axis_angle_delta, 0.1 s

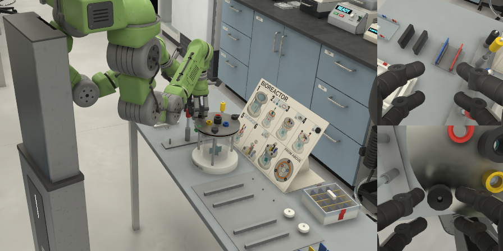R 485 53 192, -1 0 -100, -30 -95 0, 31, tips 18 -23 147, 18 24 146, -18 23 147, -18 -23 147. L 535 225 247, 64 17 -75, 25 -97 0, 32, tips 18 24 147, 18 -24 147, -18 -25 147, -18 24 147. Base. Camera -481 -1223 1033, 51 71 -49, 82 -57 3

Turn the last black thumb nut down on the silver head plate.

right position: -0.4 -0.1 -0.1; rotation: 0.00 0.01 1.00 9.0; gripper: 3.1; thumb: 0.0 -0.1 0.0; index: 0.0 0.0 0.0; middle: 0.0 0.0 0.0; ring: 0.0 0.0 0.0
left position: 0.0 0.0 0.0; gripper: 3.2; index: 0.0 0.0 0.1; middle: 0.0 0.0 0.0; ring: 0.0 0.0 0.0
base: 0.0 0.0 0.0
